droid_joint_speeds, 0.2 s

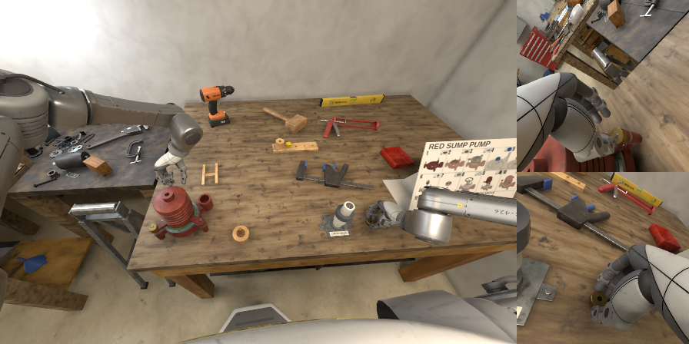R joints -1 91 -40 117 -158 36 -88, 399 -486 22, 4 11 -99, 93 -36 0, 19, tips 16 32 133, 26 69 135, 6 67 135, -11 43 68. L joints 90 41 -109 77 -92 87 -49, 609 232 130, -21 -5 -98, -12 -99 8, 31, tips 15 -27 134, 25 -75 135, 7 -74 135, -11 -44 71. Torso joints 893. Base. Camera 133 -13 689, 65 -9 -76, -14 -99 0

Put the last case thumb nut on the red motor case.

[0.01, 0.14, 0.04, 0.10, 0.09, 0.00, 0.03, 0.95, 0.000, 0.000, 0.000, 0.000, 0.000, 0.000, 0.000, 0.000, 0.000, 0.000, -0.002, -0.005, 0.00, 0.00, 0.00, 0.00, 0.00, 0.00, 0.00, 0.70, 0.000, 0.000, 0.000, 0.000, 0.000, 0.000, 0.000, 0.000, 0.000, 0.000, 0.000, 0.000, 0.000, 0.000, 0.000, 0.00]
